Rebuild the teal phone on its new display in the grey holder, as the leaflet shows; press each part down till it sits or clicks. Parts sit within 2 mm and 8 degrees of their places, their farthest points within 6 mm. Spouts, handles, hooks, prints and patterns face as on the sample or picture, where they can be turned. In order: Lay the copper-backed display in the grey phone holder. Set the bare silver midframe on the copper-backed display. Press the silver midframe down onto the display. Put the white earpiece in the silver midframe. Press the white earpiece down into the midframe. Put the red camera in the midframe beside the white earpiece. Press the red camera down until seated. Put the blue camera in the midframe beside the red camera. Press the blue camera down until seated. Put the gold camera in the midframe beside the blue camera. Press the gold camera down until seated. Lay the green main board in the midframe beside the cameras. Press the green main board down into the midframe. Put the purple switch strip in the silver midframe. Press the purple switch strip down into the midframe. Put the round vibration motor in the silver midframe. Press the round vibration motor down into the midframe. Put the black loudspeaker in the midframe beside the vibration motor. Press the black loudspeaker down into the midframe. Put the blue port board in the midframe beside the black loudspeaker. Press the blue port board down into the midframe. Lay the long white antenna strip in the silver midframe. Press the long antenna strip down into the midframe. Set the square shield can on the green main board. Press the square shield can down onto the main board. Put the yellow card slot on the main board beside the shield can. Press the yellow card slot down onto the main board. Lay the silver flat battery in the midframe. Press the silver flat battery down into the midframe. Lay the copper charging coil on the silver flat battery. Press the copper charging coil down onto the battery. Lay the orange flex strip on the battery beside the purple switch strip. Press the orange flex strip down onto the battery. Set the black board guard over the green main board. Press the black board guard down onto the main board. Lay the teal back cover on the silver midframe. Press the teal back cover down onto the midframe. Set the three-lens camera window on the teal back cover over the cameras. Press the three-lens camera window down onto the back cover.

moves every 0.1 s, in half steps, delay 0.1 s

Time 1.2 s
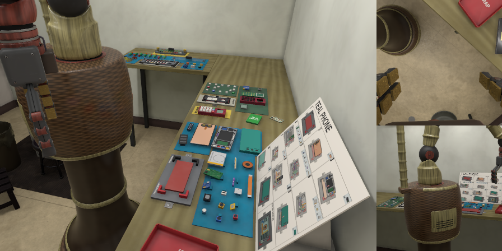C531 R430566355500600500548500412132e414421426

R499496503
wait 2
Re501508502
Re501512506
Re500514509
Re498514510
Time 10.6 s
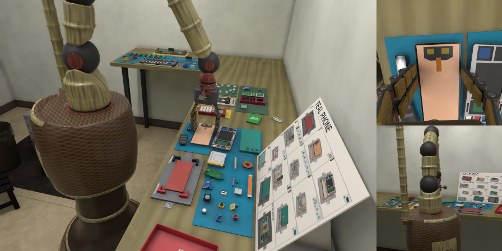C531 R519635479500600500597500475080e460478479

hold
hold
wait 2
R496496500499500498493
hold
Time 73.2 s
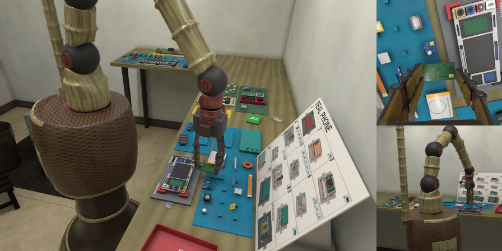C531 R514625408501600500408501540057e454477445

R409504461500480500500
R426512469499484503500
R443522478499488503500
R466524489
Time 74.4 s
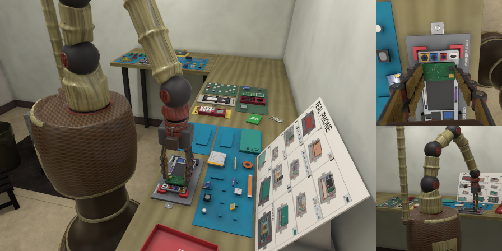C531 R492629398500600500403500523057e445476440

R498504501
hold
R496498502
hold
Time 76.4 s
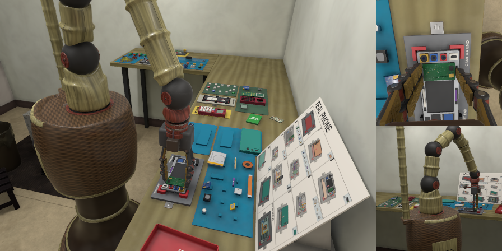C531 R492630399499600500403499523061e446476440

hold
hold
hold
hold
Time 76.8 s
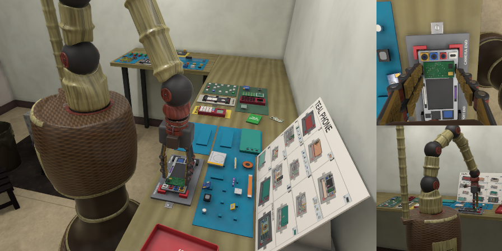C531 R492628399499600500403499523061e445475441

R498496501499500498460
R500496500500500496460
R502498499500500496460
R502498499500500496500
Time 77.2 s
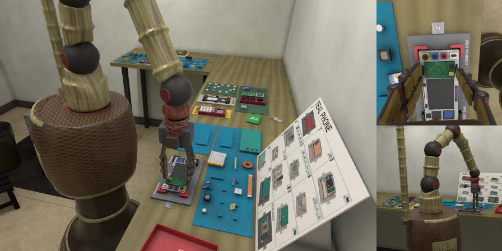C531 R492628398500600500403501523061e445475441

R502498499498500496500
R500498500497500495460
R500500500497500495460
R498500501500500496460
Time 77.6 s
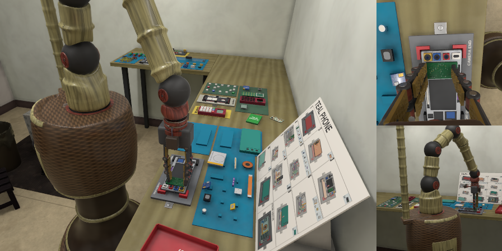C531 R493629398503600499403503523044e445475441

R498500501500500496465
R498500501
R498500501498500496500
R498500501
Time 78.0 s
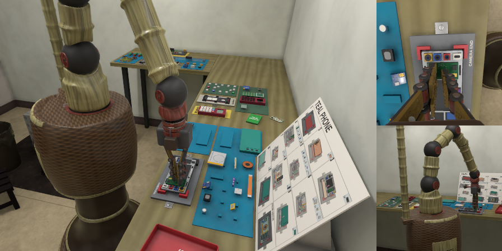C531 R493630398506600499403506523008e444475441

R498504501
R498508501
R495520503
R492530506
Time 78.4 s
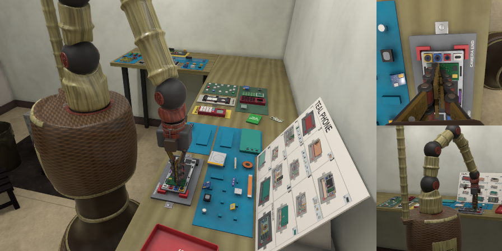C531 R493631398506600498403507523000e444476440

R488538508
R488546508
R488542508
R490534507
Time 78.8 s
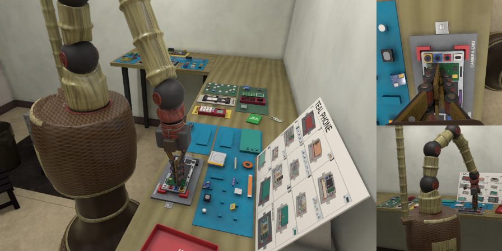C531 R493631398508600497403508523000e445476440

R493518503
R496500502
R496498502
R496498502
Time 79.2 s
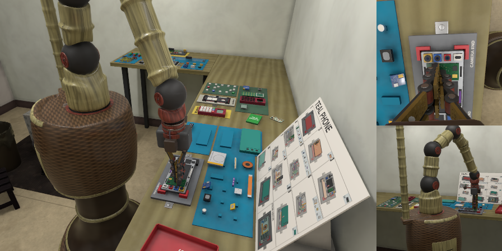C531 R493631398506600498403506523000e445476440

R496498502
hold
hold
R512480503500500500513
R530464503501500502500
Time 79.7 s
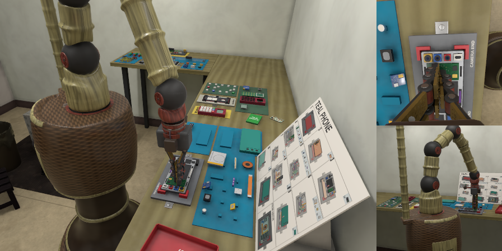C531 R493631398506600498403507523000e444476440

R562464506501500502500
R582482510502500504500
R598496511502500504500
R600498511502500504500
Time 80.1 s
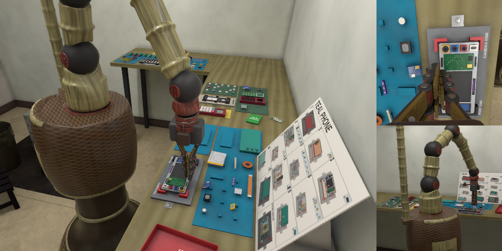C531 R504626399505600499403505523001e449476442

R598496511501500502500
R594496511501500502500
R587500510501500502500
R575508509
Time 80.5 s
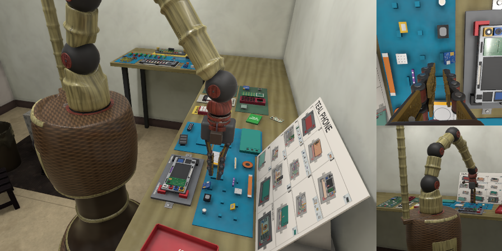C531 R525626401501600499403502523013e461482442

R556518507500500500500
R535524504500500500500
R514516502
R503504501
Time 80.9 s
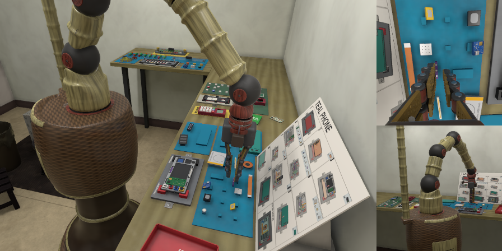C531 R537630403499600500403500523013e470489441

hold
R496496502
hold
R504496509499500498500
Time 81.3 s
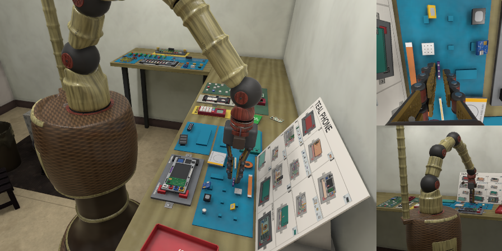C531 R538631403500600500403500523013e470490441

R512496521498500492500
R519500531498500490500
R520508533498500490500
R514516524
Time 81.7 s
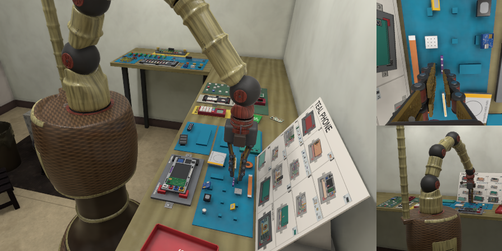C531 R540631406504600499403504523013e470489443

R506520513
R499514498
R494506487
R493498481499500498500
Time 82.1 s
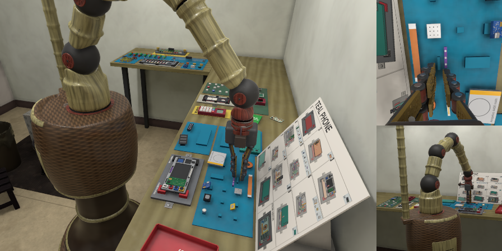C531 R543635409506600498403506523013e472491443

R491496482
R494490487499496498500
R496480495500492500500
R498474501500480500500
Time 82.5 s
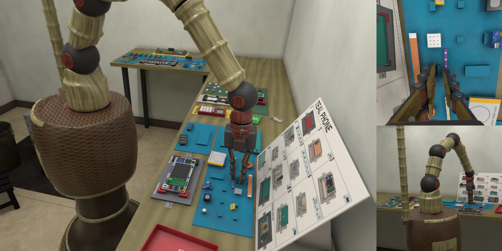C531 R542635406507600498403507522013e471491442

R499478503500462500500
R496486502501446502500
R498490501501438502500
R498490501501434502500
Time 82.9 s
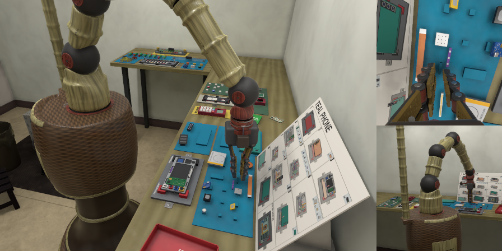C531 R542632406507600499400507504013e470489442

R496488502500434500500
R496488500498434501500
R496488500498434501500
R497490499498434501500
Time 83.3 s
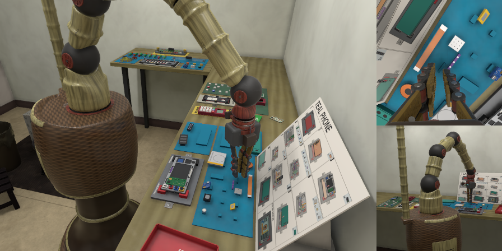C531 R542630406505600502411505455013e470489441

R496490497500434500500
R494492496498434501500
R491492495498434501500
R493494494498434501500
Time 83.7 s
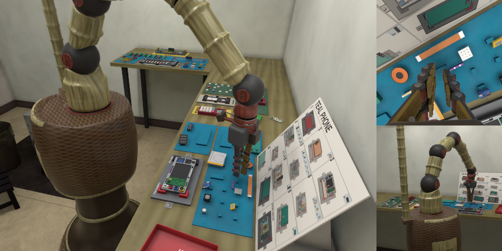C531 R541629405503600503440504420013e470490441

R493496494498434501500
R493500494498434501500
R493500494498434501500
R492500493498434501500
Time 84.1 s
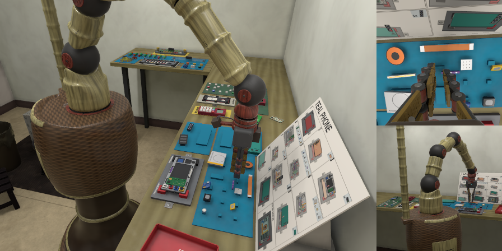C531 R540629404500600503482503402013e471490440

R493498494499434498500
R493500494499436498500
R493500494497436499500
R493500494497434499500
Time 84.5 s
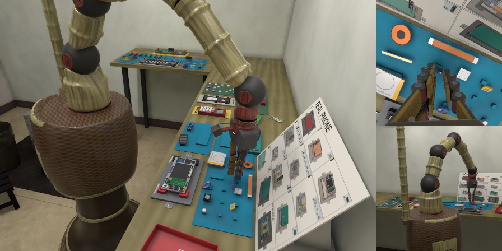C531 R539629402499600502527502404013e471491440

R493498494497434499500
R493500494499434498500
R493500494499434498500
R493500494499434498500
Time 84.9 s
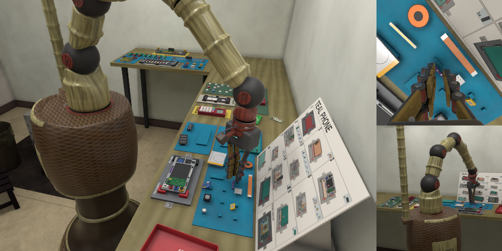C531 R538630401499600501567501425013e470491440

R494498492497434499500
R495498494499440498500
R494498496499450498500
R495498498499466498500
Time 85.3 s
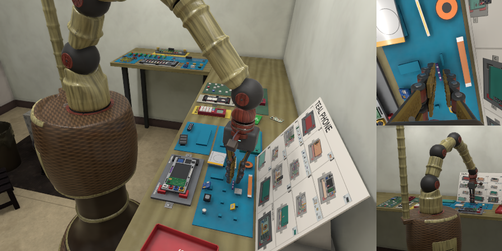C531 R538631400500600500592500462013e470491439

R495496498499482498500
R497496499
R498496501500500500500
hold
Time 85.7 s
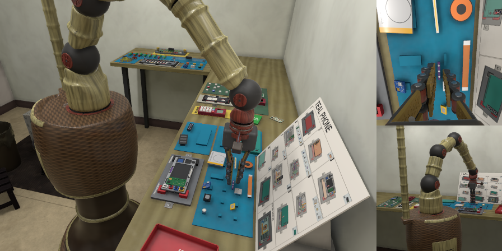C531 R537631399501600500597499477013e469491439

R498498501
R496506502500502500500
R496516500
R496520500
